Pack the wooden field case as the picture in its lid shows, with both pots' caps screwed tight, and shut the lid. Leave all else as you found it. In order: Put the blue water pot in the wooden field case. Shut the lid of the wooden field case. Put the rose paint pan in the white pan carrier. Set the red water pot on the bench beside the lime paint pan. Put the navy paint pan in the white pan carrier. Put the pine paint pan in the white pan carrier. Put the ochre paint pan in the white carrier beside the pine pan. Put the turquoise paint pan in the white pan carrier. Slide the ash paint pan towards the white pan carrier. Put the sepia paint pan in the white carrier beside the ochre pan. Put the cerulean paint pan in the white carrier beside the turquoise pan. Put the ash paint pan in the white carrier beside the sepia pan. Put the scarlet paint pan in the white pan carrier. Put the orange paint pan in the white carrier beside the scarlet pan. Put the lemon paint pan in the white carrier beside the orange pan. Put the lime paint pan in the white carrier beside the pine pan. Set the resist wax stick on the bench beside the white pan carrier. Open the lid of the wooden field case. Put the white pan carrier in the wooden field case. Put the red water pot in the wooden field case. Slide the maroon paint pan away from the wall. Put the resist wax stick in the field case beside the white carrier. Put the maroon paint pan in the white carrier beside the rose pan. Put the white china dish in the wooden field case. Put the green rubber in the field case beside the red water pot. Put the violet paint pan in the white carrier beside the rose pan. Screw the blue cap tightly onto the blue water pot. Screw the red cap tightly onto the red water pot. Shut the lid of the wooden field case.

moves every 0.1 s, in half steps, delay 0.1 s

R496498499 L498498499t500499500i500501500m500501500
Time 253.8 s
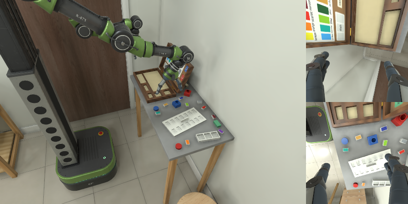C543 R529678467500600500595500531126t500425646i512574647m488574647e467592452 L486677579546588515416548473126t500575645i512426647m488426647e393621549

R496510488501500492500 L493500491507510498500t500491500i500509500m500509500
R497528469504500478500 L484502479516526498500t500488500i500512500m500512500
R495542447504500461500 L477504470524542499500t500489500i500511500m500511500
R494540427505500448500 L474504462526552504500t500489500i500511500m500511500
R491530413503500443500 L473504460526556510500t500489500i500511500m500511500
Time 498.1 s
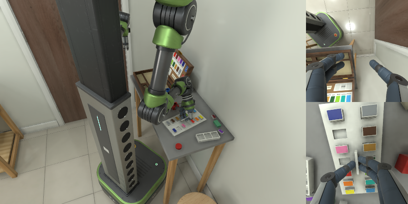C543 R557717446500600500448500585003t500489646i512509647m488510648e504642389 L454664577500600500484500599059t500539646i512462647m488463647e436649487

Rt500505498i500496498m500496498
Rt500515492i500489494m500489494
Rt500523486i500482490m500482490
Rt500524485i500480490m500480490
Rt500523486
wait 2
R499470498502500499500
R497440500504500495500
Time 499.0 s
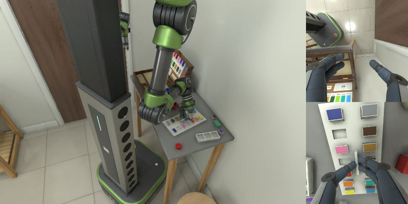C543 R556717446500600500448500585000t500491644i512508646m488508646e504642388 L454664577500600500484500599059t500539646i512462647m488463647e436649487

R491402504509496488500
R480384510516492481500
R461388521526484475500
R445408533536474471500
R428436551539464476500
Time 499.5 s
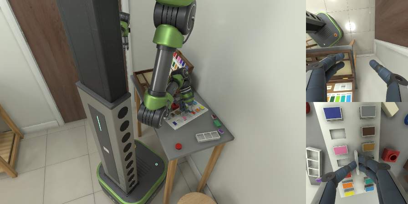C543 R553697449512599511443497582000t500492644i512509647m488509647e508637374 L454664578500600500484500599059t500539646i512462647m488463647e436649487

R419456568538456484500t500521488i500480489m500480489
R415474586529450496500 L502500499
R414486602517446502500
R415494613506444505500
R420496620502444503500
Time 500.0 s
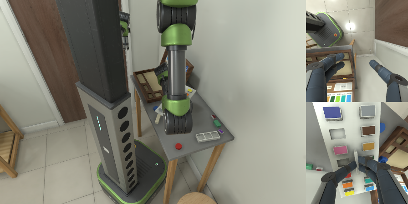C543 R536689466511593536419488557000t500492644i512508646m488509647e531637373 L454664577500600500484500599059t500539646i512462647m488463647e436649487

R426498622498446501500
R436496625496450498500
R444496629489452496500
R449496633482452493500
R456496635477454492500
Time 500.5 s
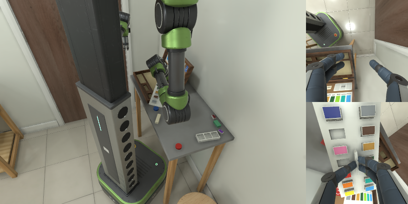C543 R521690492498594533403490523000t500492644i512508646m488509647e527647399 L454664577500600500484500599059t500539646i512462647m488463647e436649487

R461496639476454491500
R467496639474456492500
R471500639475456494500
R476508638476458495500
R480518637478460497500
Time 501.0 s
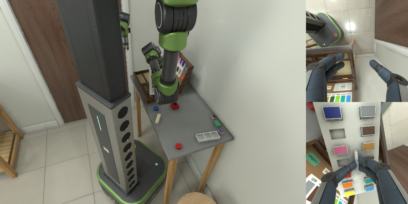C543 R514690522496599513400497491000t500492644i512508646m488509647e518648433 L454664578500600500484500599059t500539646i512462647m488463647e436649487

R486536628482464496500
R490554614489468498500
R494566582494476499500
R496566548498484501500
R499552518
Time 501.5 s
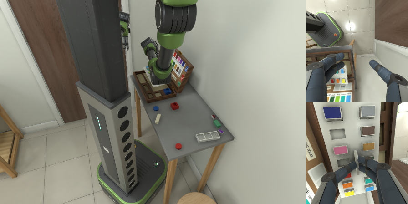C543 R511701547496600500406496467000t500492644i512508646m488509647e514640457 L454664578500600500484500599059t500539646i512462647m488463647e436649487

R500532503
R500514497
hold
hold
hold
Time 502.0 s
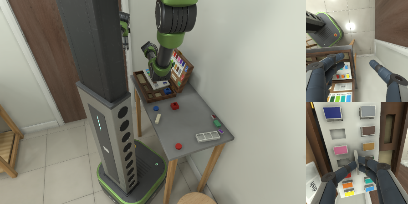C543 R511707548495600500406496466000t500492644i512508646m488509647e514640458 L454664578500600500484500599059t500539646i512462647m488463647e436649487

hold
hold
Rt500520489i500479489m500479488
hold
hold
hold
